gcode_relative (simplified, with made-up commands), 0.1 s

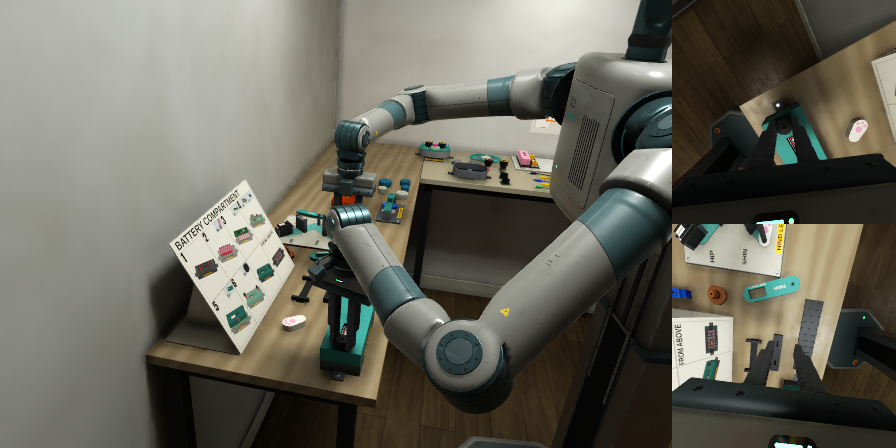R 563 -217 992, 0 0 -100, -99 14 0, 37. L 545 137 925, 0 0 -100, 89 -46 0, 27. Camera 519 934 1556, 6 -90 -42, -100 -8 4

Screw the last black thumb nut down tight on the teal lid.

T1 G91 G1 X0.3 Y-0.7 Z-0.2
T2 G91 G1 X-0.1 Y-0.2 Z0.0 A-0.1 B-0.4 C-11.2 S0.0
